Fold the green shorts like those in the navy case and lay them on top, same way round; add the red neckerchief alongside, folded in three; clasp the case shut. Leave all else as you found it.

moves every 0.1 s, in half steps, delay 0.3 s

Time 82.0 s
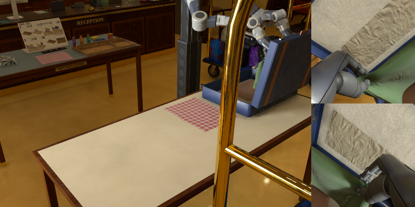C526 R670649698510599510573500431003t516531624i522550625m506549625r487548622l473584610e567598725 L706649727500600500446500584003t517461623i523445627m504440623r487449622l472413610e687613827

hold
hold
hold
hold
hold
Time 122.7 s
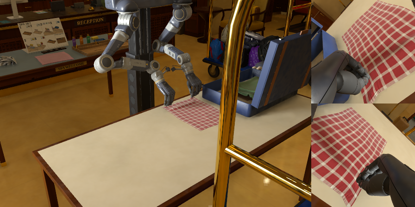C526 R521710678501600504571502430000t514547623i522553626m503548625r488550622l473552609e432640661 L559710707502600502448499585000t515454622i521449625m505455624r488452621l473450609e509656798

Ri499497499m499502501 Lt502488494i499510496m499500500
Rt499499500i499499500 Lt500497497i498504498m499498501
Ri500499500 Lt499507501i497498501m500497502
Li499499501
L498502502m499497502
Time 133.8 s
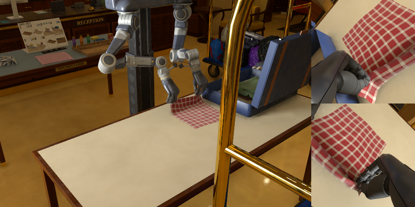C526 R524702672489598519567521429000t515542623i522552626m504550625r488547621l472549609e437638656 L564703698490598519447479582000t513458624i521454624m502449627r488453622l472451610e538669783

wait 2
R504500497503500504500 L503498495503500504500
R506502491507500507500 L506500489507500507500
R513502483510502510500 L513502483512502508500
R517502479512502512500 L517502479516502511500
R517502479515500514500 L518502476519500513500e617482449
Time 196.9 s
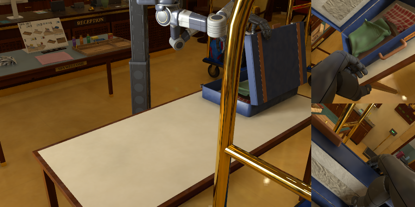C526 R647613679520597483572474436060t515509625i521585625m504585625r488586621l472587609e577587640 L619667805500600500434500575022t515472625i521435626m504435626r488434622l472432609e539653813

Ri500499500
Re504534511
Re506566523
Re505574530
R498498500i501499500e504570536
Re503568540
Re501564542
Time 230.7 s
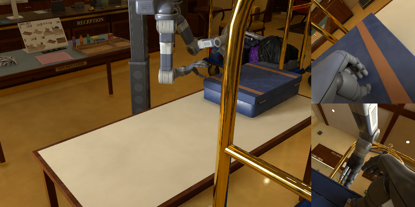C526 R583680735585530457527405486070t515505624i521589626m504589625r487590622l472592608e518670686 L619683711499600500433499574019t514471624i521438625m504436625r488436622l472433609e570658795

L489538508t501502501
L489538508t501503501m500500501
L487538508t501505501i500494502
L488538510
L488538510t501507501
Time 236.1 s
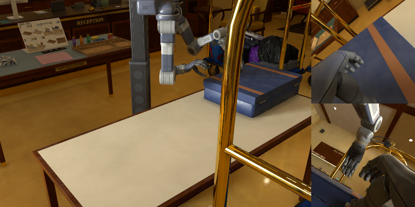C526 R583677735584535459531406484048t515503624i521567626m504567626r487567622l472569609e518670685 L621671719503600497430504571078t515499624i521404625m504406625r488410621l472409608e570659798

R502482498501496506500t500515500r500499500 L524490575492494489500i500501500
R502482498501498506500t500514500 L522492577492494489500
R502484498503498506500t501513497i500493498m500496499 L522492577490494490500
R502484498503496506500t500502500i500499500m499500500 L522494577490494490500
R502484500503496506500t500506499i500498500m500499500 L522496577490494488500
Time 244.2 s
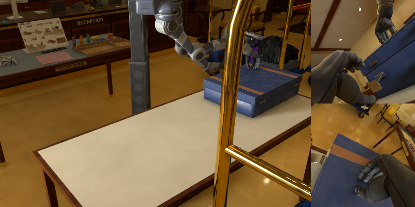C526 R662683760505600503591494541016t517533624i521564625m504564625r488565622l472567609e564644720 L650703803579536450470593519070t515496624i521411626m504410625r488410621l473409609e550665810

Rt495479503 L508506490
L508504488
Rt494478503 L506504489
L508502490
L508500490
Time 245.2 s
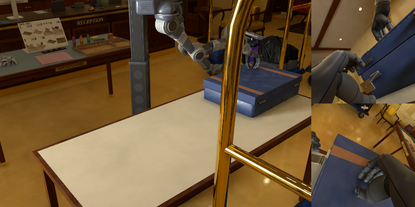C526 R662683760505600503591494541017t516532624i521564625m504564625r488565622l472567609e564644720 L654705799579535449470594519070t515496624i521411626m504410625r488410621l473409609e556663810

Rt493477501 L500490498
L498488500
L498490500
L498490500
L498488500t500498500
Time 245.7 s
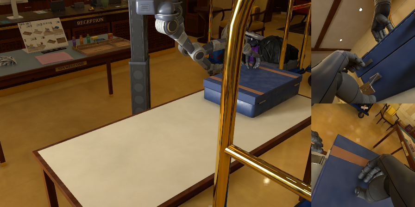C526 R662682760505600503591494541018t516531624i521564625m504564625r488565622l472567609e564644720 L655703798579534449471594518070t515496624i521411626m504410625r488410621l473409609e555663809

L498488500
L498488500
L498488500t500496500
L500488500
R486550488t493477501 L500490500
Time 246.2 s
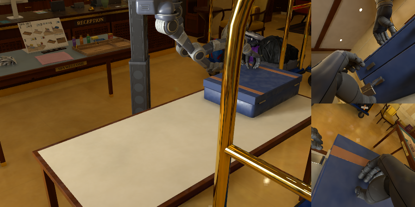C526 R662683760505600503591494541018t516531624i521564625m504564625r488565622l472567609e564644720 L654700798579535449471594518072t515498624i521411626m504410625r488410621l473409609e552665808

L500490500500500498500t501497501
R486550488 L500490498e493500505
L500488498
R486550488 L500488498t500499500
L502488498
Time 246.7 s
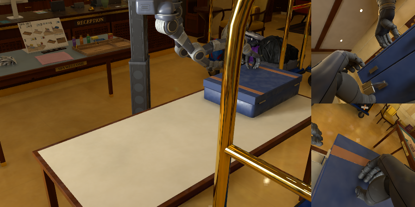C526 R662683760505600503591494541018t516531623i521564625m504564625r488565622l472567609e564644720 L654697799579534449472594518069t515495624i521411626m504410625r488410621l473409609e549665808

Rt493477503 L502490498
L502490498t500500499
L502490498498500500500
Rt492477503 L502490498t500501500
L502488498
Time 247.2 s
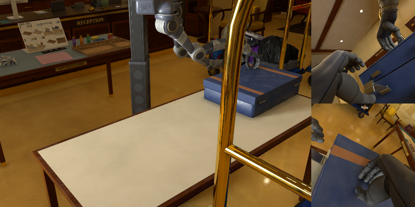C526 R662683760505600503591494541018t516531622i521564625m504564625r488565622l472567609e564644720 L654694799579534449472594518068t515494625i521411626m504410625r488410621l473409609e547666808

L503488495
L503490495500500498500
Rt493477503 L503490495
L503490495
Rt493478503 L503490495
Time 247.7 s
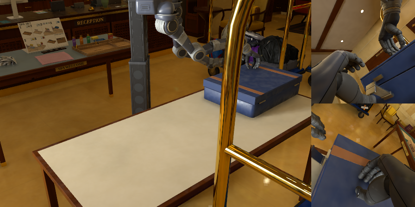C526 R662683760505600503591494541018t515531623i521564625m504564625r488565622l472567609e564644720 L654691799579533449472594517070t515496624i521411626m504410625r488410621l473409609e545666807

L503490495t500498500
L503490495
L505490495
L505490495
L505490495
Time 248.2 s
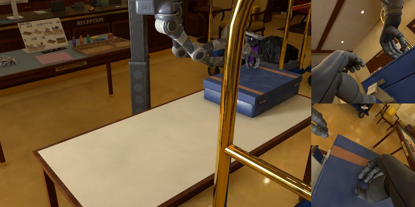C526 R662683760505600503591494541017t515531624i521564625m504564625r488565622l472567609e564644720 L654688798580532449472595517070t515496624i521411626m504410625r488410621l473409609e544667806

L503490495
L503490493
L505490493500500498500
Rt493477501 L505492495
L505490495
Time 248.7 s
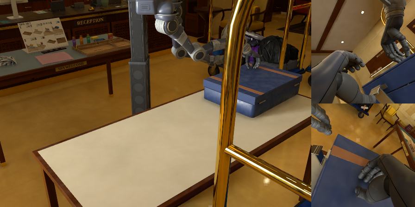C526 R662683760505600503591494541018t515531624i521564625m504564625r488565622l472567609e564644720 L655685797580532449473595517070t515496624i521411626m504410625r488410621l473409609e544667805

L505490495
L503490495t500501500
L501492496t500501500
hold
hold
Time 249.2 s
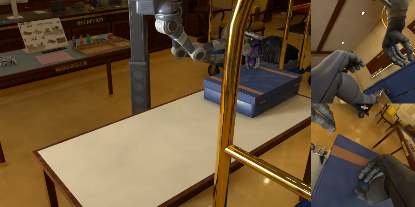C526 R662683760505600503591494541018t515531623i521564625m504564625r488565622l472567609e564644720 L656682796580532449473595517069t515495624i521411626m504410625r488410621l473409609e543667805

hold
hold
L504502497
Rt493477503 L506502497
L506502497
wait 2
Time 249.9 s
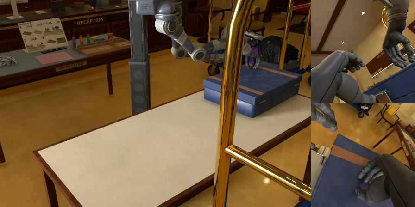C526 R662683760505600503591494541018t515531623i521564625m504564625r488565622l472567609e564644720 L656681796580532449473595517070t515496624i521411626m504410625r488410621l473409609e543667805

hold
L503500495
L504500491
L506498489
L506498489
L504500491
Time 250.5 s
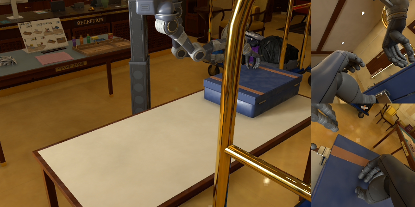C526 R662683760505600503591494541018t515531624i521564625m504564625r488565622l472567609e564644720 L657681795580531449473595517070t515496624i521411626m504410625r488410621l473409609e543667805

L504500491
L506500491
L506502491
L506502491
L508502490t502498501
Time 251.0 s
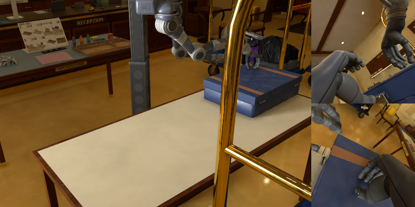C526 R662683760505600503591494541018t515531624i521564625m504564625r488565622l472567609e564644720 L658681794580532449473595517071t514497624i521411626m504410625r488410621l473409609e544667804

Rt494476501 L508502490498500498500
L510504488t503497501
L510504486t503496500
Rt495476502 L510504486
Rt495476503 L512504486t504496500
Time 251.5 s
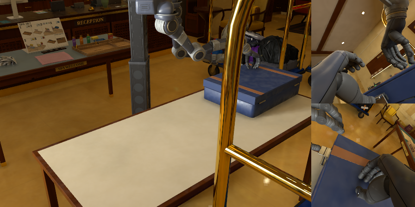C526 R662683760505600503591494541017t515532623i521564625m504564625r488565622l472567609e564644720 L658680793580531449473595516072t513498624i521411626m504410625r488410621l473409609e544667804

R488552488 L513504483t504495501
L513504481t505495501
Rt496476503 L513504481500502498500t505494501
L515504481
R490554488t497475504 Lt506493502
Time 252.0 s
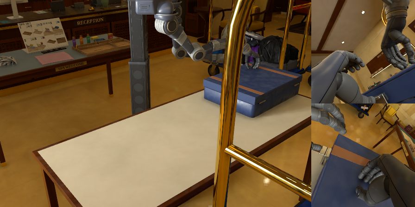C526 R662683760505600503591494541017t514532622i521564625m504564625r488565622l472567609e564644720 L659680793580532450473595517072t513498624i521411626m504410625r488410621l473409609e544667804

Rt498475504 Lt506492502
Rt499476504
Lt507490501
Rt500476503 L511506484
Lt507490501
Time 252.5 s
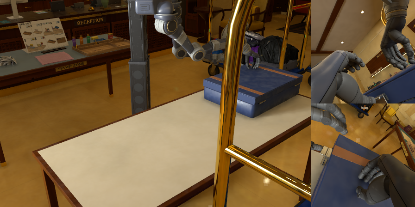C526 R662683760506600503591494541017t513532623i521564625m504564625r488565622l472567609e564644720 L659680792580532450473595517073t513499624i521411626m504410625r488410621l473409609e544667804

Rt501475503 Lt507489501
Rt501470502i500505500m500505500r500504500l500504500 Lt507493501i500496500m500496500r500496500l500496499
R488544490t502460500i500513500m500513500r500511500l500512500 L503504491498502498500t508503502i500488500m500488500r500490500l500492496
R486528490t502449496i500520500m500516500r500517500l499520500 L494502501t508507501i500487499m500486500r500486500
R484502489497500505500t501441491i500524500m500522500r500523500l500519499 L480500514498502500500t507510499l500493497
R482476491t498449483i500525500m500523501r500522501l501518495 L463494529500502502500t505509498i500497499l499494497
R487438494502502498500t500481491i500519499m500523500r500519499l501513495 L450486539502502502500t497506498l499493497
R485424495502504498500t500510506r500512499 L447484542503502504500t494503499
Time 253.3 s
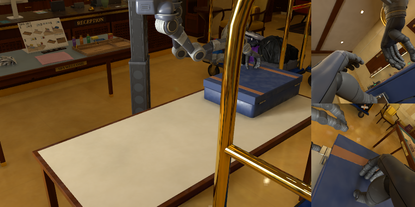C526 R662682759504600502591495541048t516514625i521577625m504576625r487576622l472580610e564644720 L659681793580533449472594518087t517501626i521399626m504400625r488400622l473405607e544667804

R480428491500508498500t501518509r500507499l499507497 L450484537506504509500
R477434486499510496500t501517508i500501500m500501500l499505498 L453482533511506516500
R469442483501512496500t500509504 L456480526513506518500t499500500
R460446481502512498500r500501500 L457478522513504518500t499500500
R452450480502512498500 L459478520511504516500
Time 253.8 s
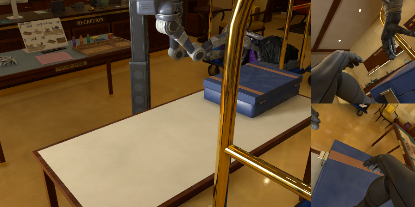C526 R658669757504600501593496538096t515480620i521604625m504604625r487603622l473600604e563644721 L647678803577538449468592521096t517510624i521396625m504396625r488395621l472397603e537669801

R446456479500510498500 L463478519511504514500
R444460480500510498500e473514507 L466480514511504514500
R442464480500510498500 L469480510511504514500e493500507
R439470478500508498500 L473480507510504512500
R437474477500508498500 L475478507508504513500
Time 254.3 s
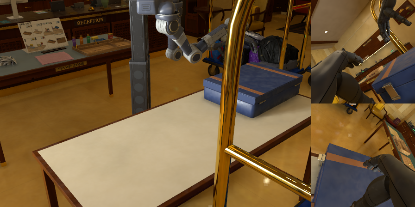C526 R647654753507600502596492527096t515489623i521604625m504604625r487605622l472602604e557648722 L636673810567556451455583533096t515510624i521396625m504396625r488395621l472397603e533669798

R435476477502508498500 L476478502508504511500
R435478479502508498500 L476480500508502511500
R435482477500508498500 L477480498508502511500
R433484477500506500500 L481480497508504511500
R433488477500506500500 L483480495508504511500
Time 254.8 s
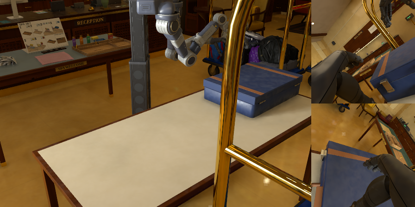C526 R630646748511599502598489519096t515489623i521604625m504604625r487605622l472602604e549653722 L628668812558568455447573542096t515510624i521396625m504396625r488395621l472397603e532669800

R433490477500506498500 L482480493508502509500
R431492476500506498500 L484480491508502509500
R433494475500506500500 L486480490508502509500
R444496482500506500500 L488484490505502507500
R459498487 L492488491503502506500
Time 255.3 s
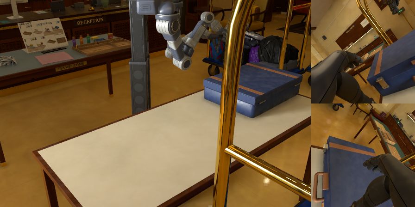C526 R613642742513599502598487512096t515489623i521604625m504604625r487605622l472602604e541659719 L623663812549577459441564549096t515510624i521396625m504396625r488395621l472397603e532669801

R476500492498502500500 L497492494503502504500
hold
L498500498
hold
R497500496
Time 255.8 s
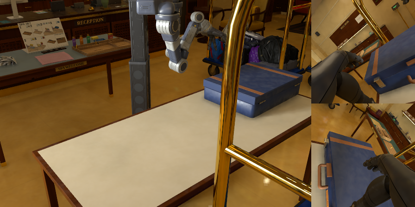C526 R600641738514599501599486508096t515489623i521604625m504604625r487605622l472602604e536662715 L621660810544582462438558553096t515510624i521396625m504396625r488395621l472397603e533669803

hold
L496498499
L494496499
hold
hold
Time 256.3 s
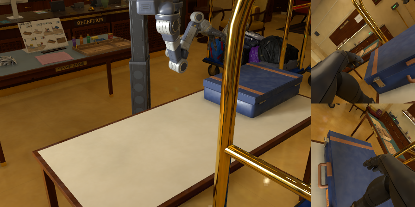C526 R599641738514599501599486508096t515489623i521604625m504604625r487605622l472602604e536662715 L621660811544582462438558553096t515510624i521396625m504396625r488395621l472397603e533669803

hold
hold
hold
hold
hold
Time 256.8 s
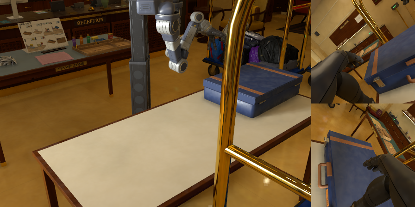C526 R599641738514599501599486508096t515489623i521604625m504604625r487605622l472602604e536662715 L620660811544582462438558553096t515510624i521396625m504396625r488395621l472397603e533669803

hold
hold
hold
hold
hold
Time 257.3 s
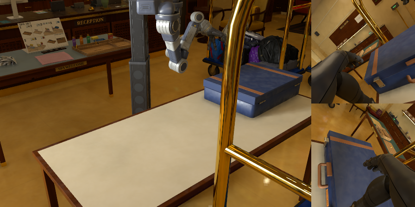C526 R599641738514599501599486508096t515489623i521604625m504604625r487605622l472602604e536662715 L620660811544582462438558553096t515510624i521396625m504396625r488395621l472397603e533669803

done
